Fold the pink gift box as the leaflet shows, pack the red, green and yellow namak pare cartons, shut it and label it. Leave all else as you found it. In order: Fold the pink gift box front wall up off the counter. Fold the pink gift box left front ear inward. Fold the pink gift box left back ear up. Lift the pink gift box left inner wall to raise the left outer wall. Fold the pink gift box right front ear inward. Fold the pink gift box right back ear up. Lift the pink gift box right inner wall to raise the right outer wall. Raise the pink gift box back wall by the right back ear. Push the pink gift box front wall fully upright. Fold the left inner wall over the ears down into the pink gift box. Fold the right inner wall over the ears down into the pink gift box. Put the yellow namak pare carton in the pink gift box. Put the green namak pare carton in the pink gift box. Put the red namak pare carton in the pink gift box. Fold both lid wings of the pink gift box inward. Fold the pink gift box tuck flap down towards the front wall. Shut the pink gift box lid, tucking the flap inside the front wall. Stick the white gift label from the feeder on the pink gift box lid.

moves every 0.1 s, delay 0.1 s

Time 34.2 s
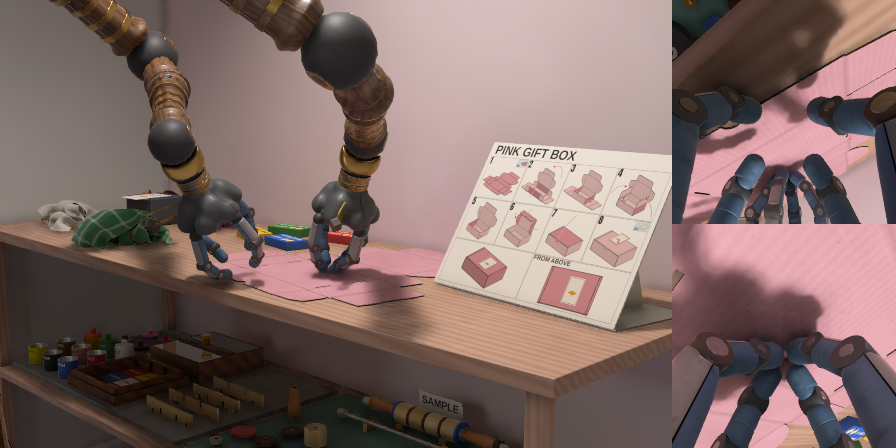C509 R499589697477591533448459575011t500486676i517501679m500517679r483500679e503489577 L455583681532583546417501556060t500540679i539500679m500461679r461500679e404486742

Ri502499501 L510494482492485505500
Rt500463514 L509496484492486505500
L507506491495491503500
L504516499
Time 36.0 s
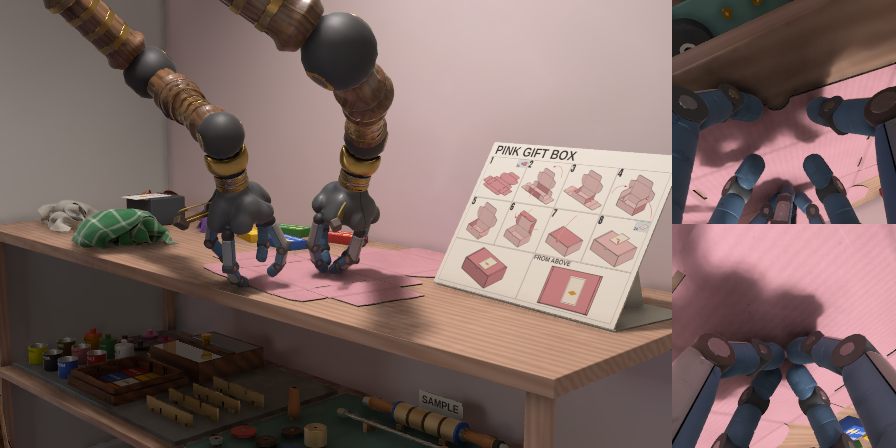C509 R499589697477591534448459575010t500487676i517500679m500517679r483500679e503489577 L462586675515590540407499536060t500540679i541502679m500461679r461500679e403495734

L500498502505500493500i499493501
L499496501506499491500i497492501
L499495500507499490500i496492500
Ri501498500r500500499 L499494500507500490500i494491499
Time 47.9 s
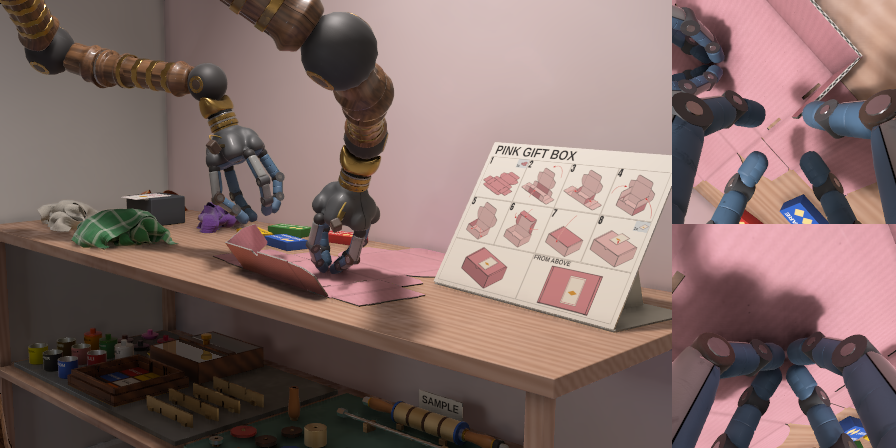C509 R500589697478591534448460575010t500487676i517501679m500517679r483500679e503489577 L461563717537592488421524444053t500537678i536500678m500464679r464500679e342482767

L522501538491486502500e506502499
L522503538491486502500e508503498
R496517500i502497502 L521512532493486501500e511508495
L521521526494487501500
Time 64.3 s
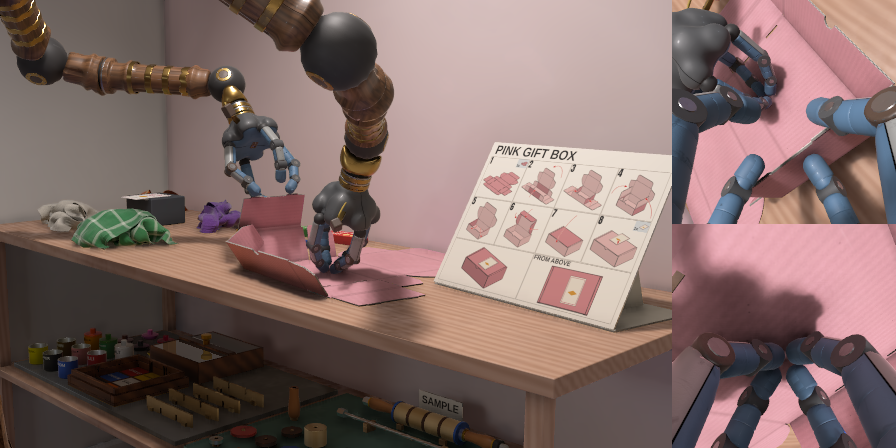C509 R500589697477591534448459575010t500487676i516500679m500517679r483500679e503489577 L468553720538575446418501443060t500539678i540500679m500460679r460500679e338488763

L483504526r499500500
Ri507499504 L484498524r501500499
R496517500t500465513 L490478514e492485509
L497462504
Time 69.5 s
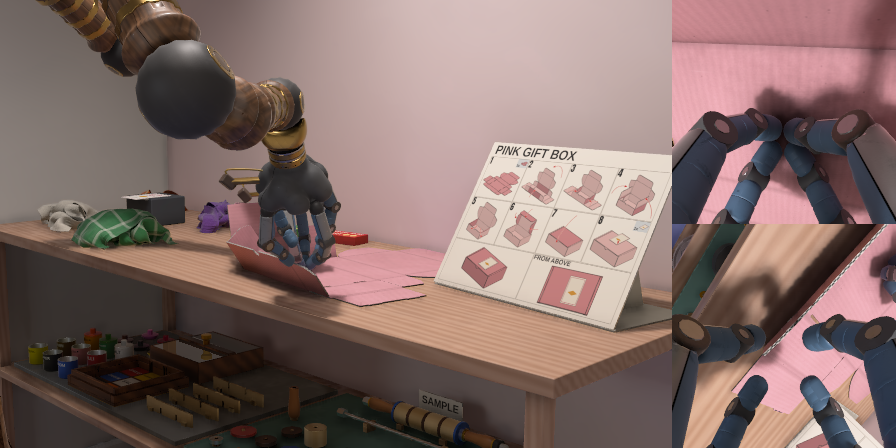C509 R488570638513588546576461552051t500465679i535500679m500535678r465500679e460502504 L485588699515597479403518516011t500514677i516500679m500484679r485499678e386483755

L499514500t500513507
R506508504 L499515500t500514507
R516524511 L499516500r491502505
R521532515 Lt500515507
R520529515 Lr490502505
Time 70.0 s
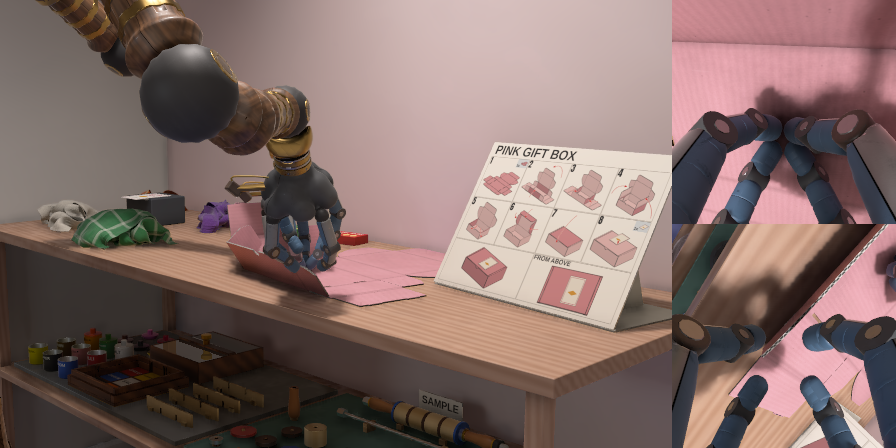C509 R492575640513588546576462552051t500465679i535500679m500535678r465500679e462504507 L485588699515597479403518516011t500514677i516500679m500484679r485499678e387483755

R519516514500500500500 Lt500516507
R520501514 Lt500517507r490503505
R519490517 Lr489503505
R515485522 Lt500517508
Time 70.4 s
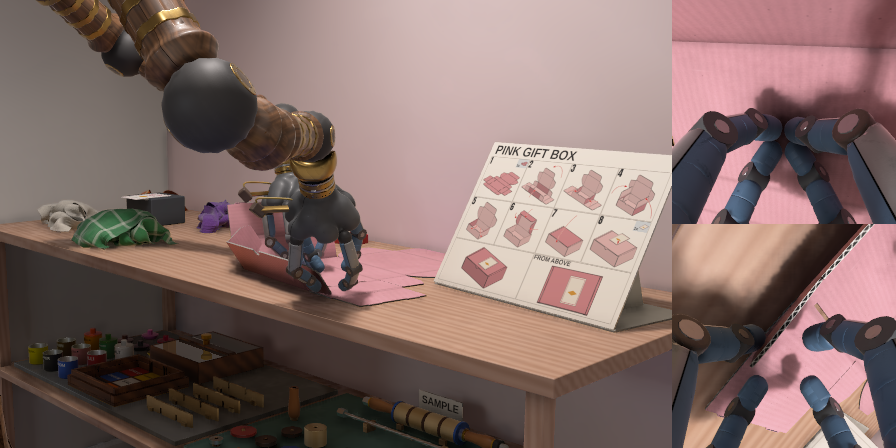C509 R501583647512588546576462553051t500465679i535500679m500535678r465500679e466507515 L485588699514597479403518516012t500515677i516500679m500484679r485500678e387483755

R507483526t500501499 Lr488502506
R496481528t500502499
R485482526t500502499
R477485522
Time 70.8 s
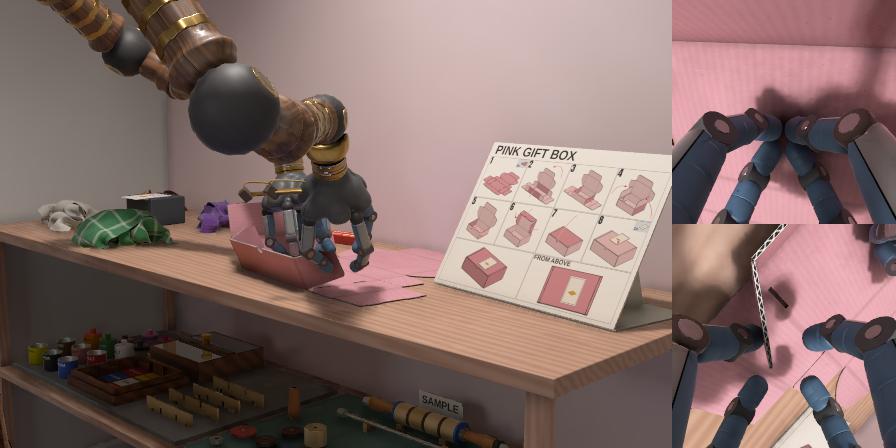C509 R504575657512588546576462553051t500464679i535500679m500535678r465500679e472508524 L485588699514597479403518516012t500515678i516500679m500484679r485500678e387483755

R473491517 Lr487501506
R472497513t500501500 Lt500517508
R474502509 Lr486501506
R479505507
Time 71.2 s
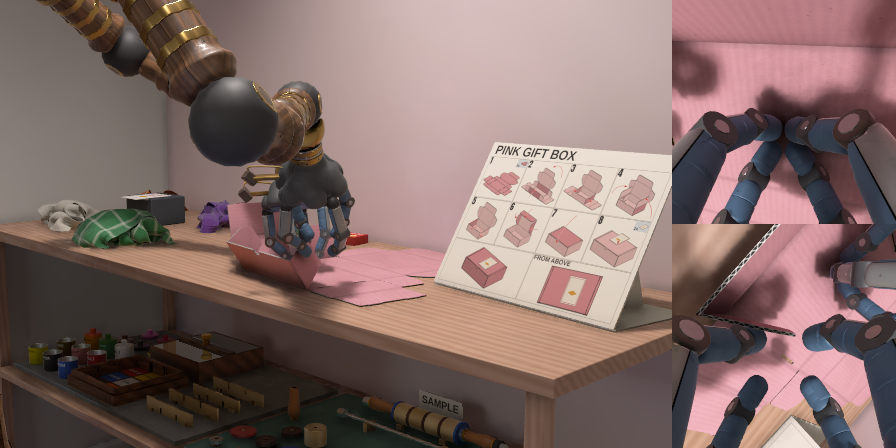C509 R493571665513588546576462553049t500466678i535500679m500535678r465500679e470512530 L485588699514597479403518516012t500515678i516500679m500484679r485500678e387483755

R491503503
R509496496 Lt500518508r485502507
R521493490t500498501
R524495486
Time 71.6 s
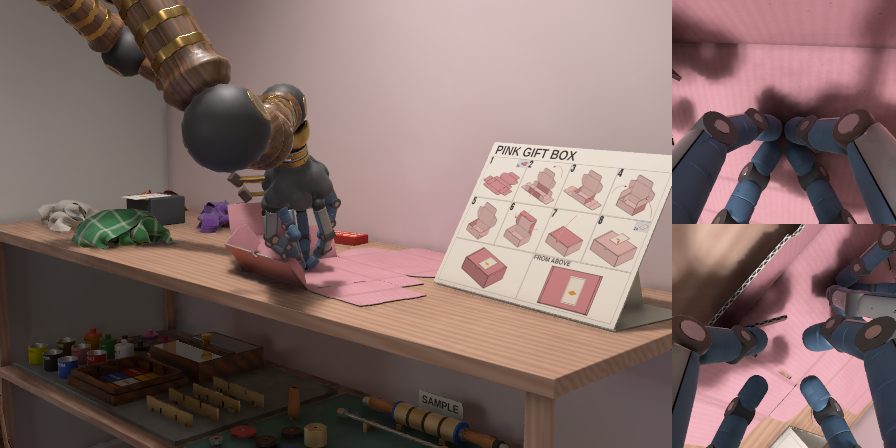C509 R490572666513588546576462552049t500467678i535500679m500535678r465500679e469514531 L485588699514597479403518516012t500515677i516500679m500484679r485500678e387483755

R513489483e507488484
R496476480e504487480 Lr484501507
R499475486500503503500t500495500i505500500m500505500r495500500
R525488499500509508500
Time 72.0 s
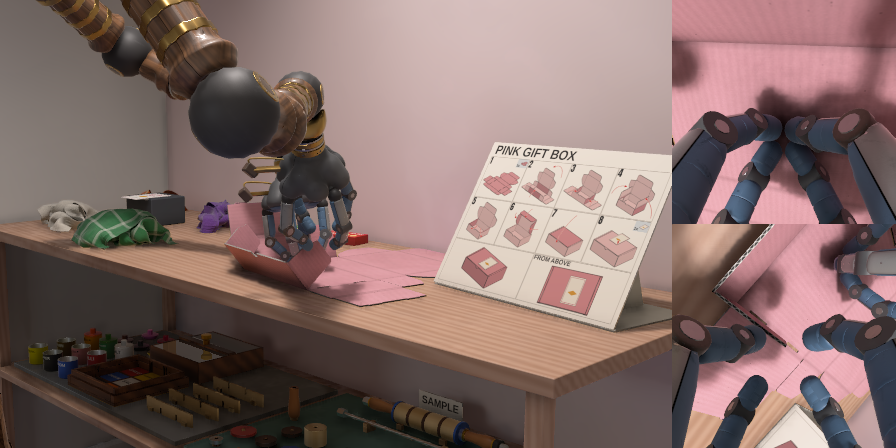C509 R494565658512588546576462552050t500465679i535500679m500535678r465500679e471508523 L485588699514597479403518516012t500515678i516500679m500484679r485500678e387483755

R544499509499513512500i504500500 Lr483501508
R549502512499514513500 Lt500519509
R546508512500514511500 L498517500r482501508
R540517512501513510500e511502525
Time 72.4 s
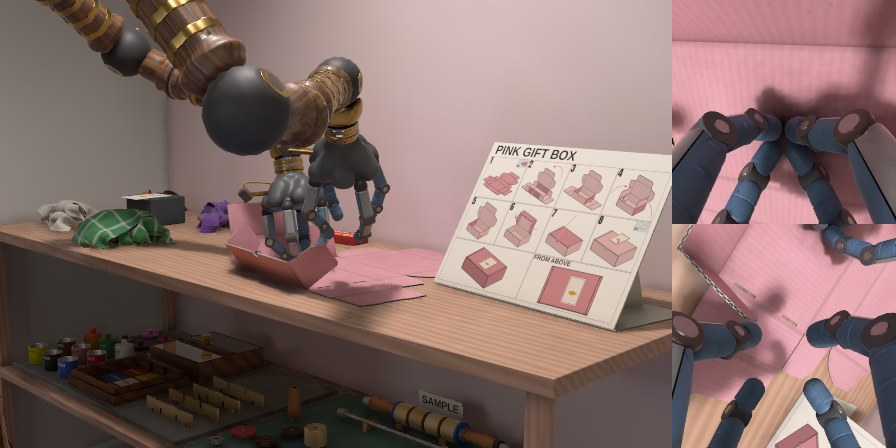C509 R510563660506590544589475538060t500461679i540500679m500540678r460500679e476509530 L485588699514597479403518516012t500515678i516500679m500484679r485500678e387483755

R535524514501512509500e511501526 L498517500
R535526515500512508500e512501528 Lr481501508
R535527515500512508500e512499530
R535526514500512509500e513497530
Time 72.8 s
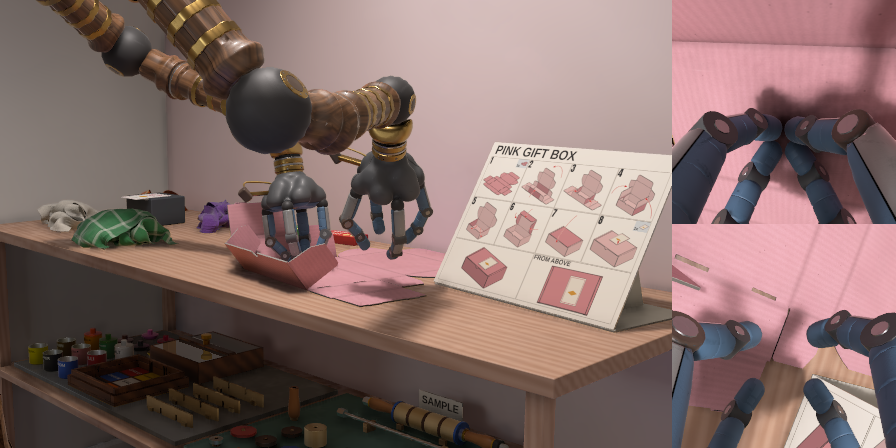C509 R527572666500590543597490521060t500460679i540500679m500540678r460500679e481509543 L485588699514597479403518516012t500515678i516500679m500484679r485500678e387483755

R526525511500509506500e509498525 Lr480501508
R511524507500504502500e501502515
R501517503e497504506
Lr479501508
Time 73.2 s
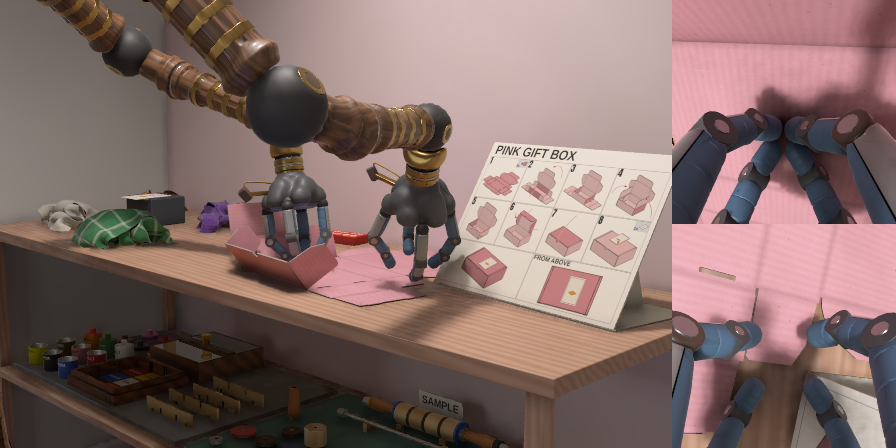C509 R538583671495590543600501508060t500460679i540500679m500540678r460500679e485508553 L485588699514597479403518516012t500515678i516500679m500484679r485500678e387483755

Lt500520508
R500501500
Lr478501508
R499502501
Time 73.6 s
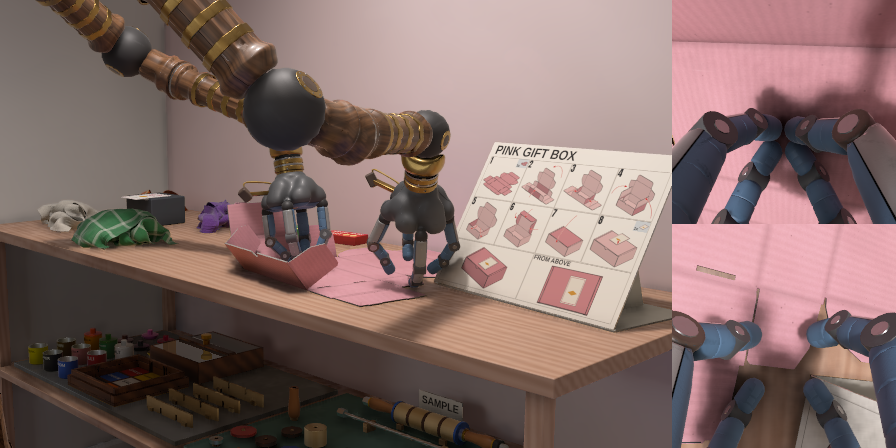C509 R537585671496590544600500508060t500460679i540500679m500540678r460500679e484509554 L485588699514597479403518516012t500515678i516500679m500484679r485500678e387483755

R498504502
R497504503 Lr477501508
R497502504 Lr477501509
R496500506
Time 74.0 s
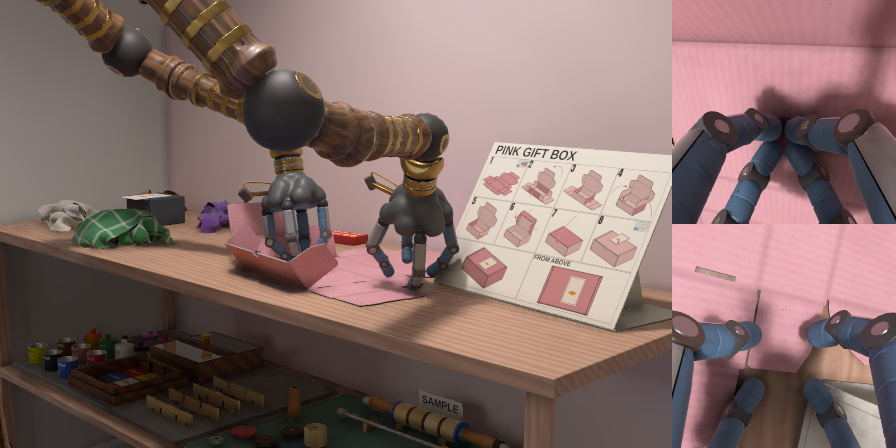C509 R537586672496590544600500508060t500460679i540500679m500540678r460500679e484509554 L485588699514597479403518516012t500515678i516500679m500484679r484500678e387483755

R495500508 Lr477501509
R496499507502500501500
R498497502505500503500
R500495499508500505500 Lr476501509
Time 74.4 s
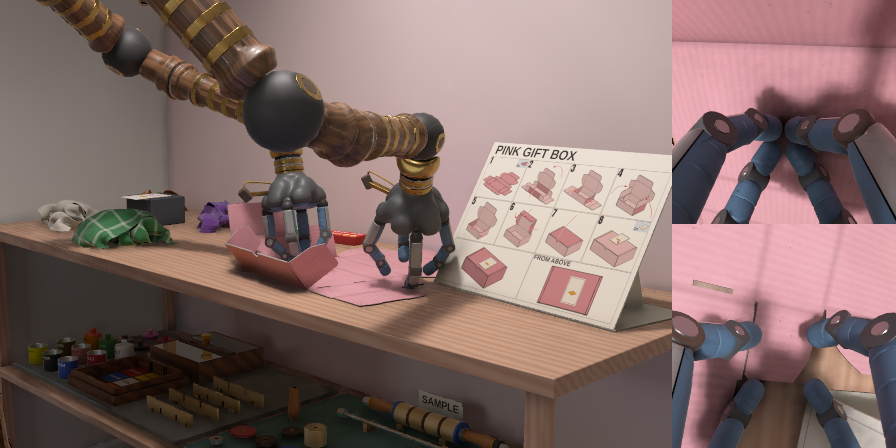C509 R535586674496590544600500508060t500460679i540500679m500540678r458501679e484509555 L485588699514597479403518516012t500515678i516500679m500484679r484500678e387483755

R502494498510500506500r504498500
R502493498509500506500r505497499
R501493499508500506500r507497499e498501496 Lr476500510
R499492501506500505500r507497498
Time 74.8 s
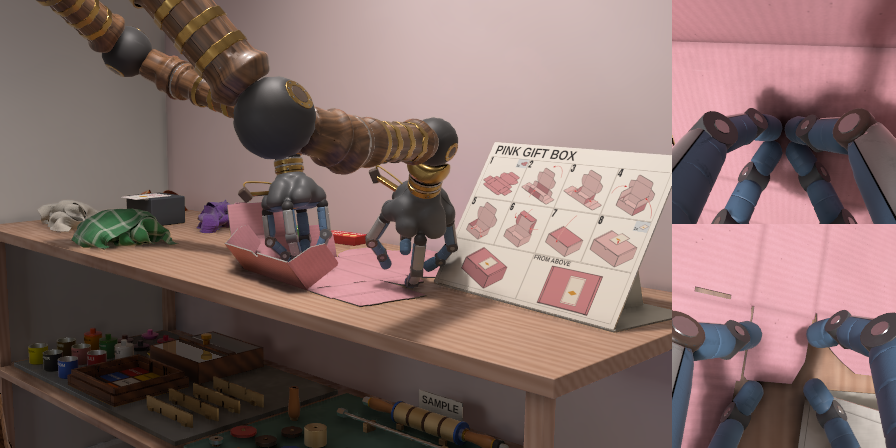C509 R536583673489583555599507509060t500460679i540500679m500540678r456502680e481512553 L485588699514597479403518516012t500515678i516500679m500484679r484500678e387483755

R498490503r508496498 Lr475500510
R496489506500500500500r509496497
R494489509498501498500r509496497
R492489511495501497500r510496497 Lr474499510
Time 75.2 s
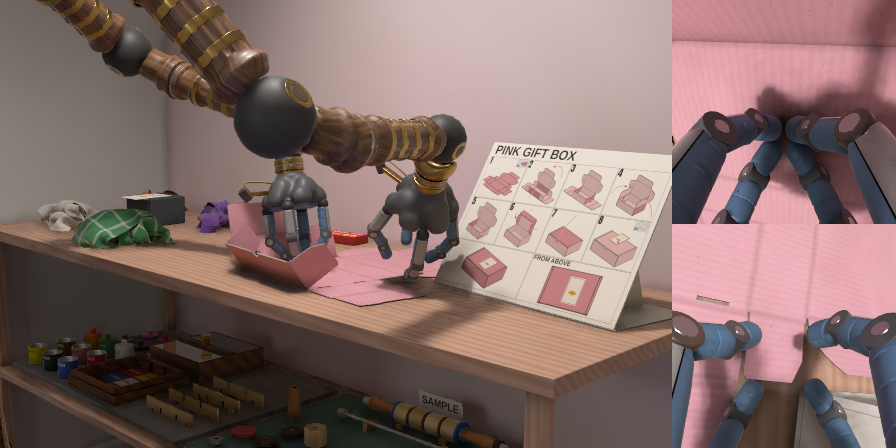C509 R536578674486580558599510509060t500460679i540500679m500540678r457501680e481511552 L485588699514597479403518516013t500516678i516500679m500484679r484501678e387483756

R490489513494500496500
R490491515494500495500r508496498
R489492517493500495500
R488493518494500496500r503498500e511491513 Lr473499510
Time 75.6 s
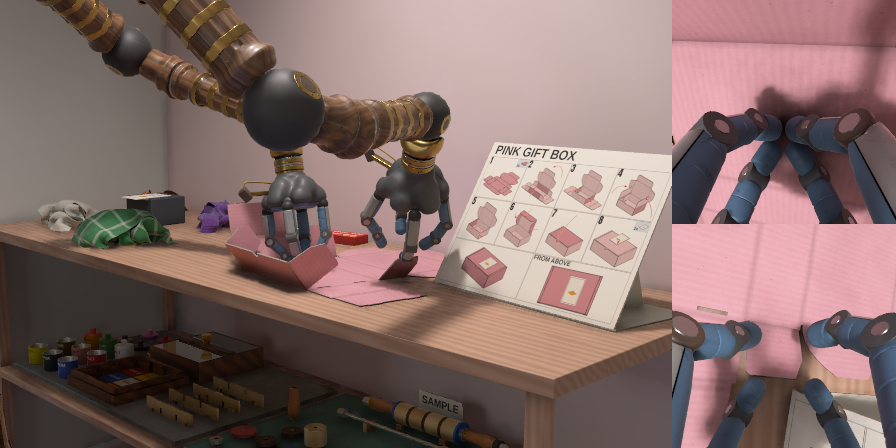C509 R533573677492586550600505508060t500461679i540500679m500540678r464499677e485508553 L485588699515597480403518516013t500516678i516500679m500484679r484501678e387483755

R489494518496500497500r500499502e509493512
R493495510498500498500r496501503e505496507 Lr473498510
R501494498r493502504
R510497487502500501500r492502504 Lr472498510
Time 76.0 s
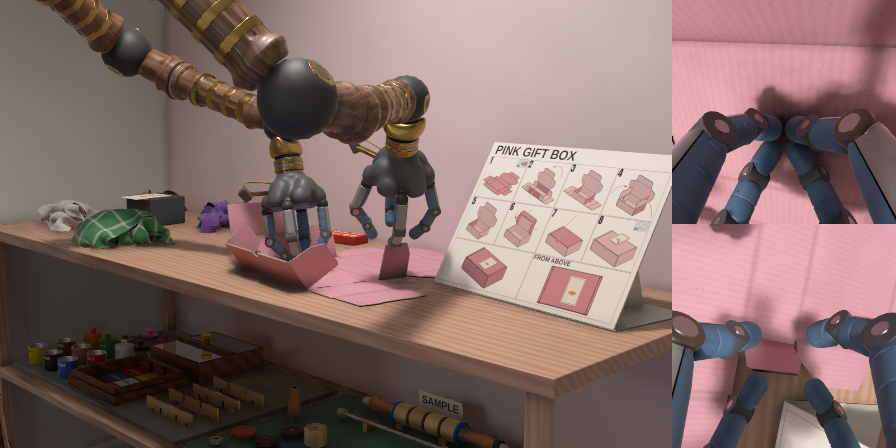C509 R529569683496590544600500508060t500460679i540500679m500540678r468497676e489505558 L485588699515597479403518516013t500516678i516500679m500484679r484501678e387483755

R515505479506500504500r495502501
R517516477510498504500 Lt500519508
R517527480513493500500
R511530486515491498500 Lr471498510
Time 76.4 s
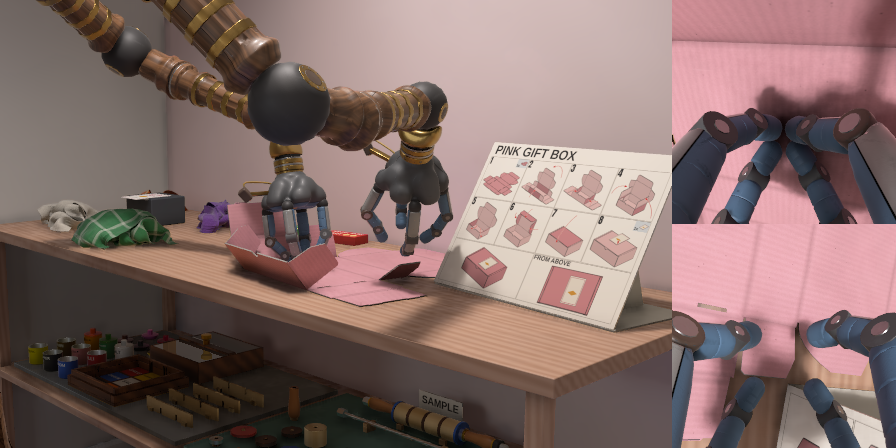C509 R535572675492586551599503510060t500460679i540500679m500540678r461500679e485508551 L485588699515597479403518516013t500516678i516500679m500484679r484501678e387483755

R502526493516492500500e484513497 Lt500518508
R497517498512494501500e490509500 Lr471497510
R498507500506497501500
R499501500 Lr470497510
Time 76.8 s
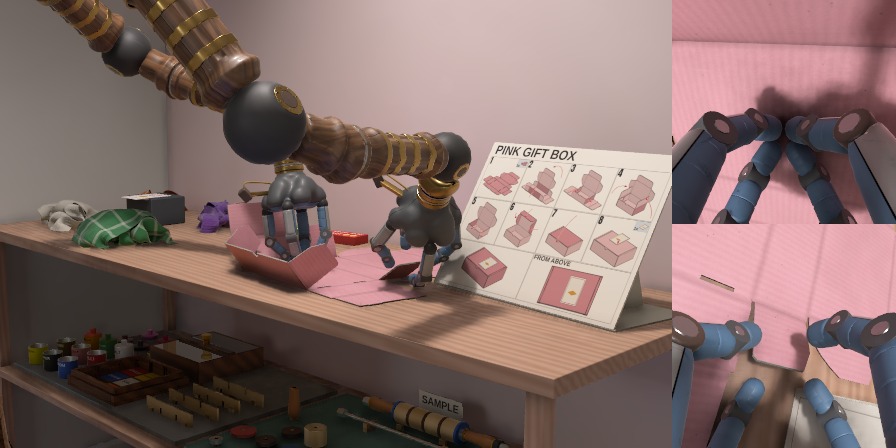C509 R537582672485573567598500522060t500460679i540500679m500540678r460500679e478513549 L485588699515597479403518516012t500515678i516500679m500484679r484501678e387483755

hold
hold
R494501510
R489500520499500500500 Lr469497511
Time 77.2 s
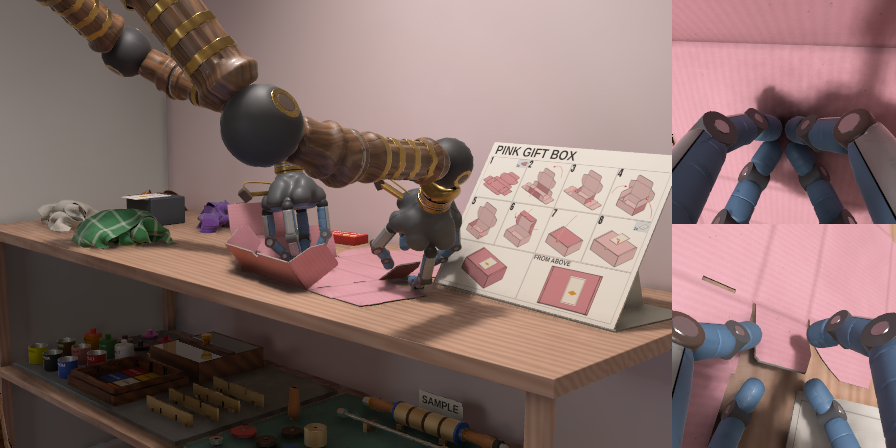C509 R537582672484571568597500523060t500460679i540500679m500540678r460500679e477514549 L485588699515597479403518516012t500515678i516500679m500484679r484500678e387483756

R488492522496494499500
R490484519493487498500
R490480519494483498500
R488479520497483499500
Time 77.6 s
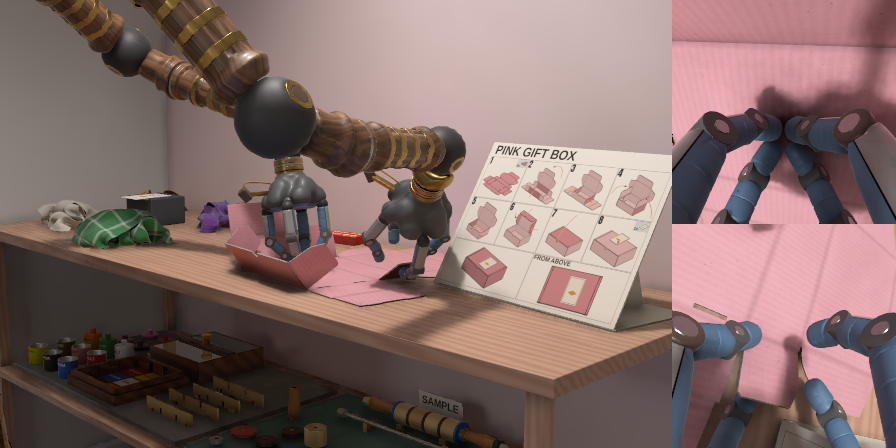C509 R532579680479575562595500532060t500460679i540500679m500540678r460500679e483510555 L485588699515597479403518516012t500515678i516500679m500484679r484500678e387483755

R486483521499483500500e522480524 Lr468496511
R485489522501485500500e517484526
R485496523501491500500e508492523 Lt500518509
R484502523r502501499e502499519
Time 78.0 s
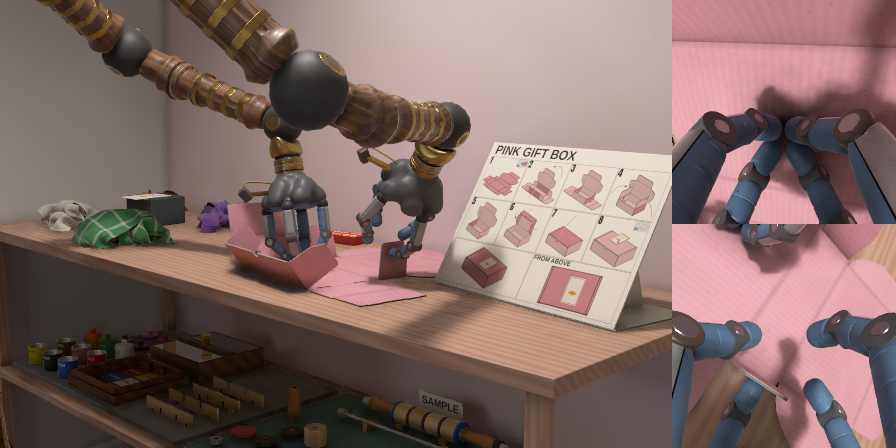C509 R526572689465577553584500555060t500460679i540500679m500540678r459500679e493502565 L485588699515597479403518516012t500515678i516500679m500484679r484500678e387483755

R484509522499500499500e499501517 Lr467496511
R486513519498500498500r502500499 Lt500519508
R489516516497500498500r502500500 L499517500
R493514511497500498500 Lr467498511
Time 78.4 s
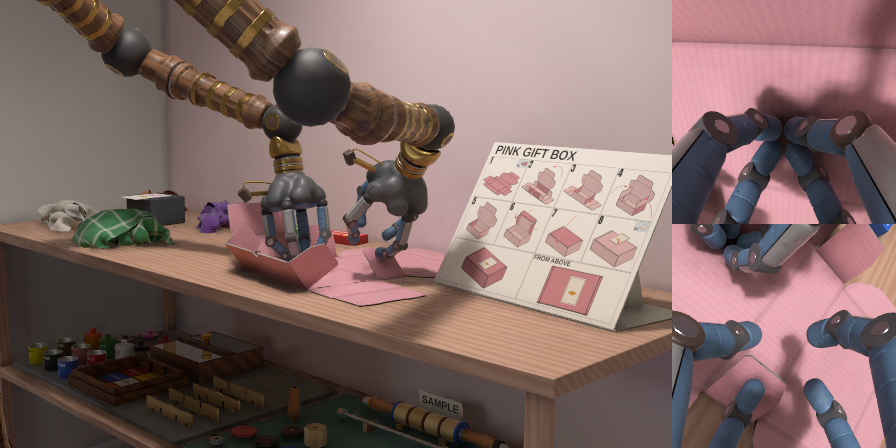C509 R519575698465578551582500557060t500460679i540500679m500540678r460500678e493501573 L485588699515597479403518516011t500514678i516500679m500484679r484499679e387483755

R500501500501501501500 Lt500520508
R507488489505501503500
R512484482507500504500
R515486479506500504500r499500500
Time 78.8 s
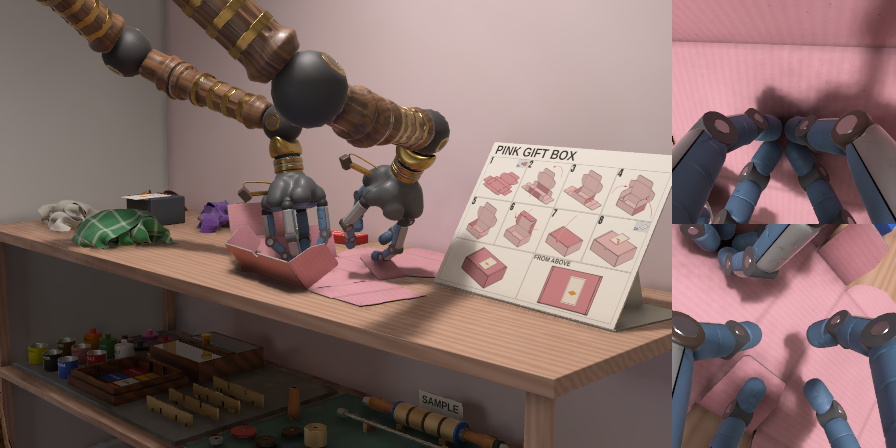C509 R518576698464578552582500557060t500460679i540500679m500540678r462500678e492502573 L485588699515597479403518516012t500515678i516500679m500484679r484500679e387483755

R515491479505500504500e501499487 Lt500520507
R514496480504499503500r498500500e502498489
R513501481
R512502482500501501500 Lr466497511
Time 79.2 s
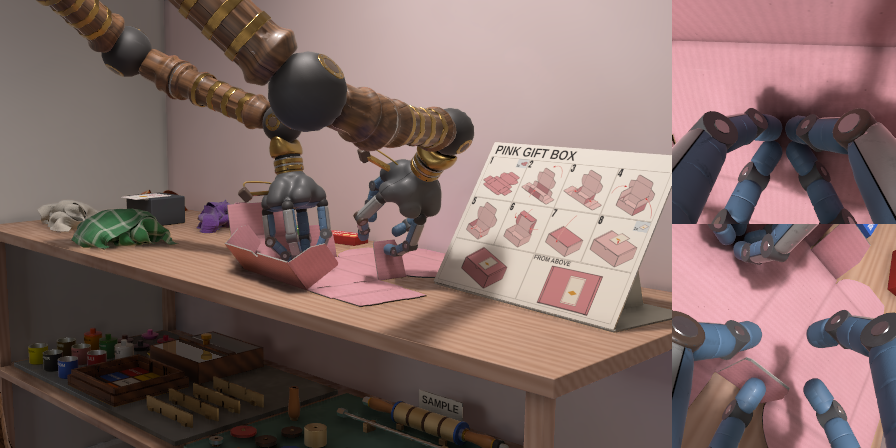C509 R525571689460571558582500557060t500460679i540500679m500540678r461500678e492503566 L485588699515597479403518516013t500516678i516500679m500484679r484501679e387483755

R512496481498503500500 Lr466496511
R512489479497505499500 Lt500517508
R513486478496506498500
R511488477495507499500e501495478 Lr466495511
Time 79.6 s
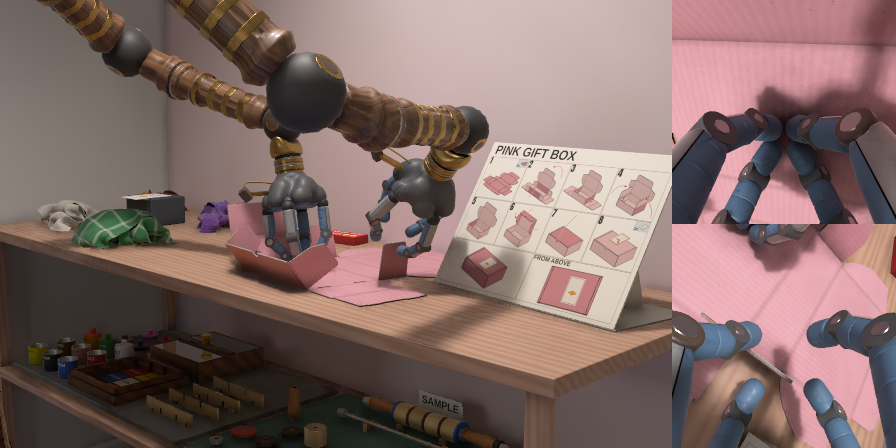C509 R531569680463572558585500553060t500460679i540500679m500540678r460500679e491503560 L485588699515597479403518516014t500517678i516500679m500484679r484501679e387483756

R504499471494510498500 Lt500517507
R496510465492512497500
R490515462492513498500
R490516462492513498500 Lt500517507r465495511
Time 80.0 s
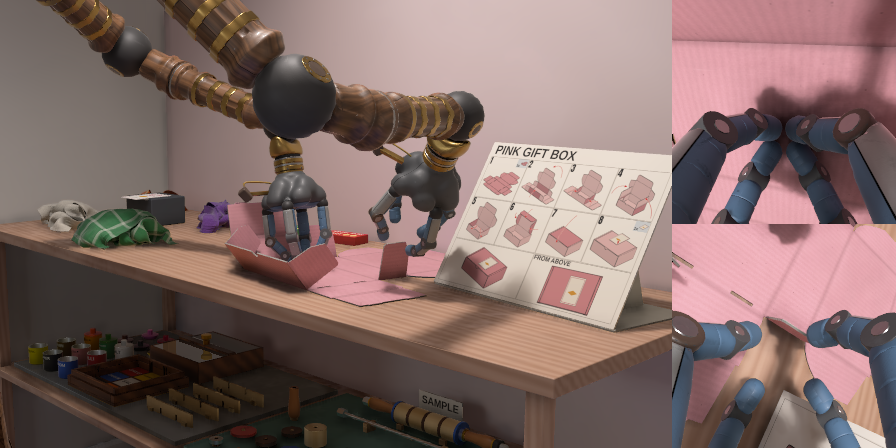C509 R533569667475579556592501540060t500460679i540500679m500540678r460500679e486505546 L485588699515597479403518516013t500516678i516500679m500484679r484501679e387483756

R491516462491513497500e476510471
R492516462491513497500e477508473
R491516463491512498500e474509476 Lt500516507
R491516466492511498500e475508481
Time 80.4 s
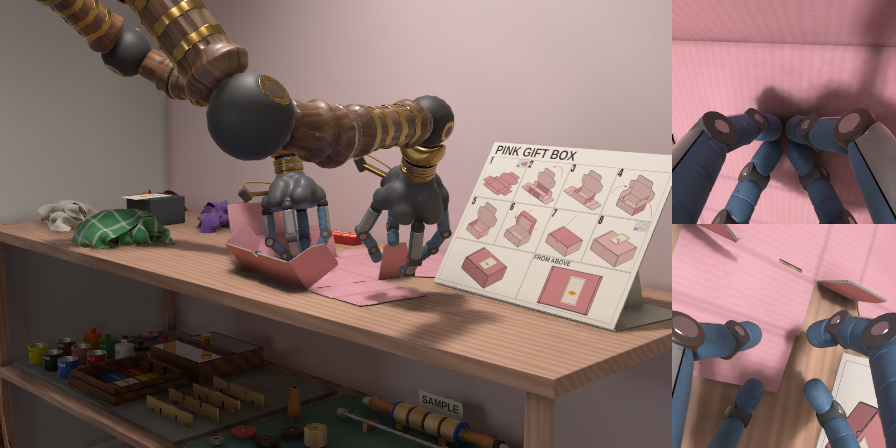C509 R530576649490586550598501519060t500460679i540500679m500540678r460500679e474511532 L485588699515597479403518516013t500516678i516500679m500484679r484501679e386483756

R494518480495507499500e484506491
R497520496e495505502
R499513502 Lr464495511
R499504502499500500500
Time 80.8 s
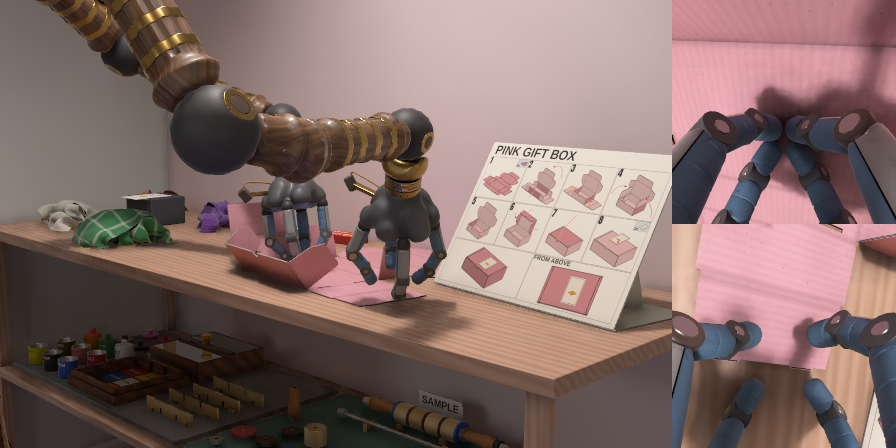C509 R527584640497589545600500508060t500460679i540500679m500540678r460500679e465514527 L485588699515597480403519516013t500516678i516500679m500484679r484500679e387483755

Lr464494511
hold
hold
R499502502 Lt500515507
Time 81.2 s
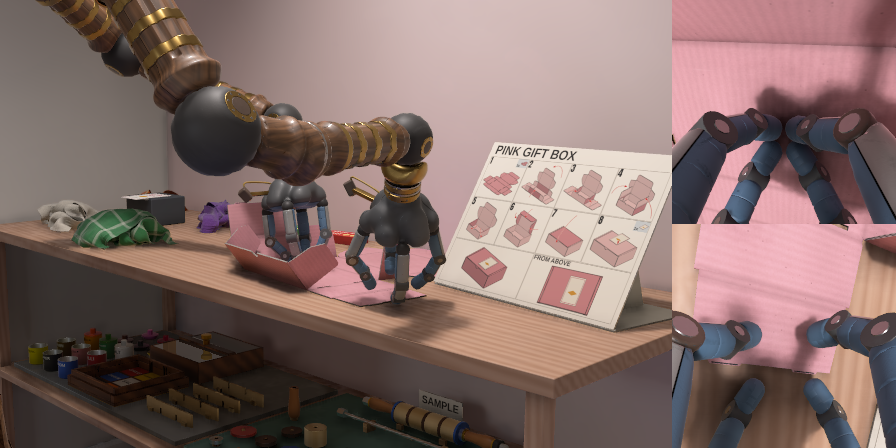C509 R527585640497590544600500508060t500460679i540500679m500540678r460500679e465515528 L485588699515597480403518516013t500516678i516500679m500484679r484500679e387483755

R499504503
R498504504
R496501505 Lr463494511
R494500508
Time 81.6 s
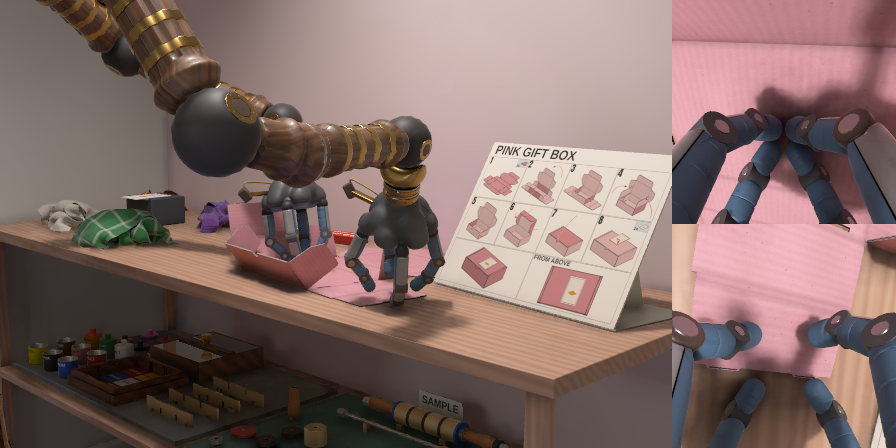C509 R527586641497590544600500508060t500460679i540500679m500540678r460500678e465515529 L485588699515597480403518516012t500515678i516500679m500484679r484500679e387483755

R494500509
R497498505503500502500
R500495501507500505500r501499501
R501494499509500506500
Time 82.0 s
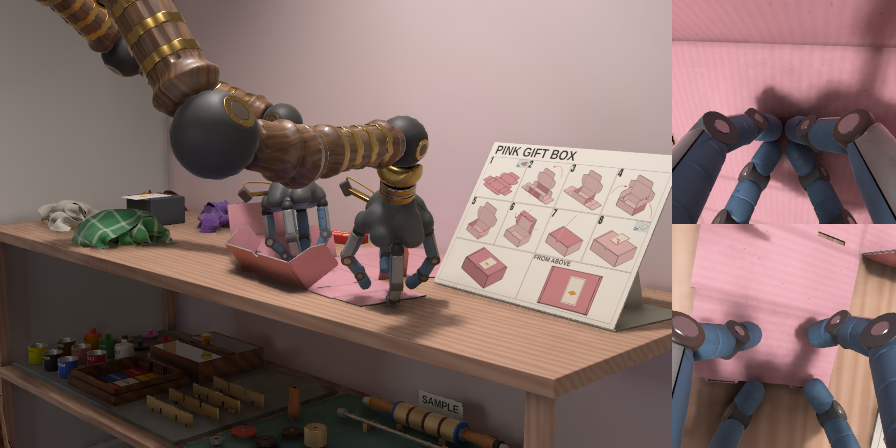C509 R525585643495588546600502508060t500460679i540500679m500540678r457502679e465516530 L485588699515597480403518516012t500515678i516500679m500484679r484500679e387483755

R502494498509500506500r504497500
R501493498509500506500r505497499
R500492499507500505500r506497498 Lr462494511
R499491502504500503500r507496498e501498498
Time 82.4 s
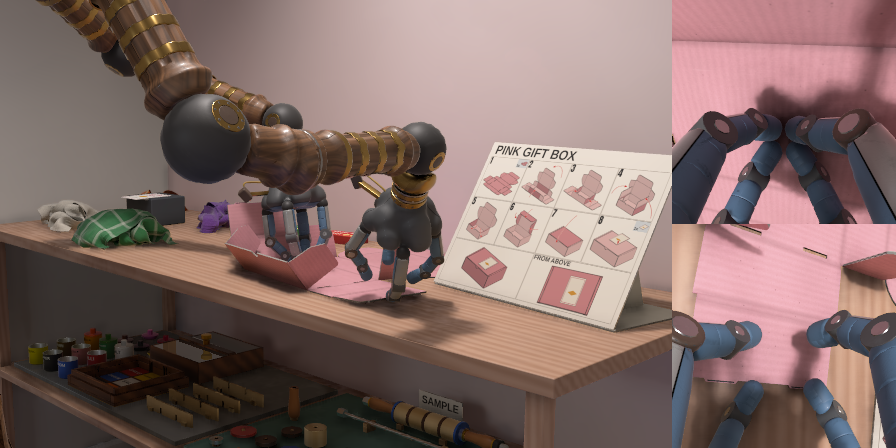C509 R526582642487581558599509509060t500460679i540500679m500540678r457502680e462517528 L485588699515597480403518516012t500515678i516500679m500484679r484500679e387483756

R497491505r507496498
R495490507498500499500
R493489510496500497500r508496498
R492489512494500496500r508496497
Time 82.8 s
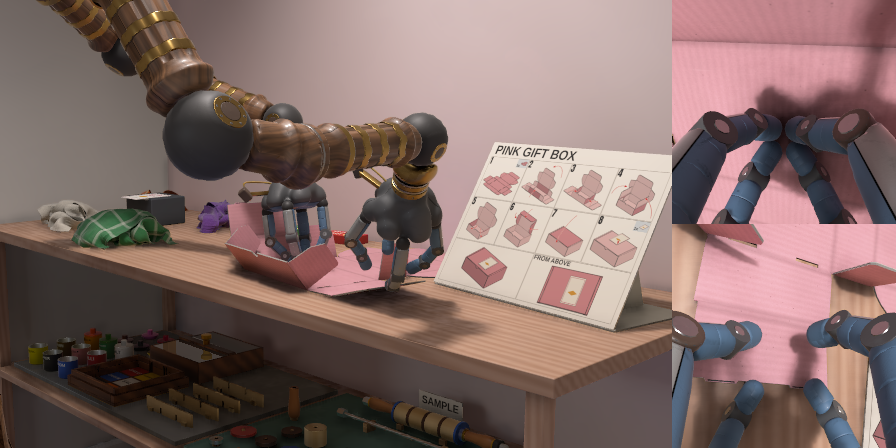C509 R525577643488581557599509509060t500460679i540500679m500540678r458501680e463516527 L485588699515597480403518516012t500515678i516500679m500484679r484500678e387483755

R491489514494500496500
R490490516494500496500r508495497
R489492517493500495500r508495498 Lr461494511
R488493517494500496500
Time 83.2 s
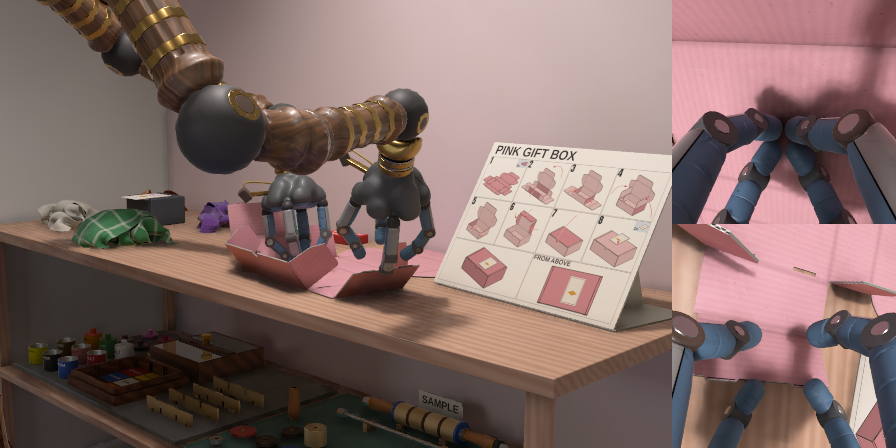C509 R522573648493587548600503508060t500460679i540500679m500540678r460500678e467514529 L485588699515597480403518516012t500515678i516500679m500484679r484500678e387483755

R489493515497500498500e508498507
R497493505499500499500e506497500
R505493493r500498501e502496494
R512500483504500503500r499499501
